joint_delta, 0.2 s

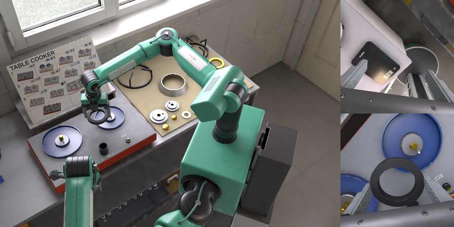R joints 99 31 -107 87 -81 79 -61, 652 -157 164, -1 -1 -100, -91 -42 1, 92. L joints 102 70 -78 130 -72 105 -117, 406 311 322, 0 0 -100, 0 -100 0, 110. Torso joints 616. Base. Camera -18 764 1428, 22 -63 -75, -93 -36 3

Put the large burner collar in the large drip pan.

R484425513404508508480490 L500501500500500500500500 B500500500
